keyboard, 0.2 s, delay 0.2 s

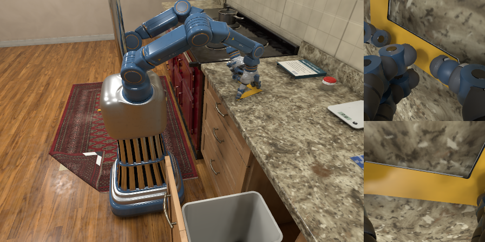R 335 611 1061, 6 100 5, 74 -8 67, 115, tips 0 -78 112, 15 70 118, -15 71 117. L 333 603 1183, 36 81 -47, -67 57 47, 11, tips 0 17 115, 15 -17 117, -15 -17 117. Camera 1548, 0 61 80, 100 1 0

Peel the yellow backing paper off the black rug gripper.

R> d5 w4 x7 thumb 0 1 1 L> z13
